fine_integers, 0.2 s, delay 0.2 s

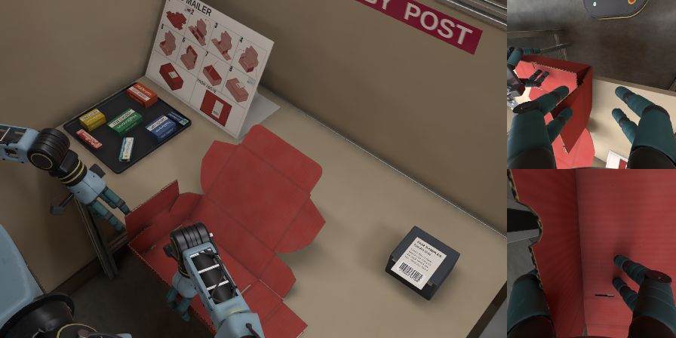R 369 -99 819, -7 1 -100, 100 -5 -7, 63, tips 19 -41 131, 19 38 130, -19 39 130, -19 -37 131. L 364 149 923, 23 -40 -89, 4 91 -41, 63, tips 18 40 131, 19 -39 131, -19 -36 132, -19 39 132. Base. Camera 44 -576 1919, 48 44 -76, 67 -74 0
36916,-9851,81942,-22334,-21317,748,6349,1853,-4120,13117,1857,3848,13044,-1857,3921,13037,-1857,-3669,13096,36427,14925,92329,-192,28434,-6121,6289,1845,4031,13119,1857,-3879,13120,-1857,-3612,13153,-1857,3937,13153,0,0,0

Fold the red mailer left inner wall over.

37127,-9967,80926,-22156,-21194,1045,5924,1853,-4099,13115,1857,3551,13091,-1857,3559,13101,-1857,-3480,13093,36313,11872,92536,111,29233,-5396,7230,1844,4420,13071,1857,-4435,13117,-1857,-4782,13062,-1857,4406,13143,-11,12,0
